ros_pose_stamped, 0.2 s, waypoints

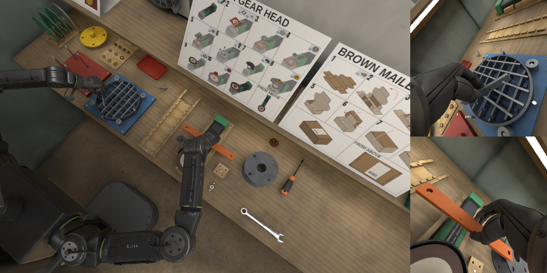R 616 -314 131, 0 -1 -100, 100 -1 0, 22, tips 11 22 104, 19 57 105, 5 58 105, -9 36 47, -18 35 43. L 527 226 114, 2 -1 -100, -87 50 -2, 0, tips 11 -34 104, 20 -44 106, 6 -46 105, -8 -36 47, -18 -35 43. Base. Camera 354 -464 1013, 29 18 -94, 57 -82 2
right_pose: {position: {x: 0.6160, y: -0.3141, z: 0.1307}, orientation: {x: 0.709, y: 0.705, z: -0.006, w: 0.003}}
right_gripper: {position: 0.0224}
right_thumb: {thumb_x: 0.0115, thumb_y: 0.0225, thumb_z: 0.1040}
right_index: {index_x: 0.0191, index_y: 0.0572, index_z: 0.1051}
right_middle: {middle_x: 0.0049, middle_y: 0.0576, middle_z: 0.1049}
right_ring: {ring_x: -0.0089, ring_y: 0.0362, ring_z: 0.0473}
right_little: {little_x: -0.0184, little_y: 0.0354, little_z: 0.0427}
left_pose: {position: {x: 0.5266, y: 0.2256, z: 0.1139}, orientation: {x: -0.502, y: 0.865, z: -0.007, w: 0.006}}
left_gripper: {position: 0.0000}
left_thumb: {thumb_x: 0.0115, thumb_y: -0.0338, thumb_z: 0.1037}
left_index: {index_x: 0.0199, index_y: -0.0436, index_z: 0.1056}
left_middle: {middle_x: 0.0059, middle_y: -0.0458, middle_z: 0.1054}
left_ring: {ring_x: -0.0084, ring_y: -0.0359, ring_z: 0.0467}
left_little: {little_x: -0.0183, little_y: -0.0353, little_z: 0.0426}
base: {forward: 0.0000, left: 0.0000, turn_left: 0.000}

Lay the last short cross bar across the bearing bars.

right_pose: {position: {x: 0.6157, y: -0.3156, z: 0.1322}, orientation: {x: 0.709, y: 0.705, z: 0.001, w: -0.001}}
right_gripper: {position: 0.0075}
right_thumb: {thumb_x: 0.0138, thumb_y: 0.0475, thumb_z: 0.0941}
right_index: {index_x: 0.0179, index_y: 0.0421, index_z: 0.0998}
right_middle: {middle_x: 0.0046, middle_y: 0.0455, middle_z: 0.0999}
right_ring: {ring_x: -0.0086, ring_y: 0.0360, ring_z: 0.0472}
right_little: {little_x: -0.0180, little_y: 0.0350, little_z: 0.0426}
left_pose: {position: {x: 0.5262, y: 0.2241, z: 0.1148}, orientation: {x: -0.502, y: 0.865, z: -0.010, w: 0.009}}
left_thumb: {thumb_x: 0.0202, thumb_y: -0.0698, thumb_z: 0.0806}
left_index: {index_x: 0.0137, index_y: -0.0221, index_z: 0.0935}
left_middle: {middle_x: 0.0031, middle_y: -0.0259, middle_z: 0.0924}
left_ring: {ring_x: -0.0086, ring_y: -0.0352, ring_z: 0.0473}
left_little: {little_x: -0.0177, little_y: -0.0344, little_z: 0.0434}
base: {forward: 0.0000, left: 0.0332, turn_left: 0.000}
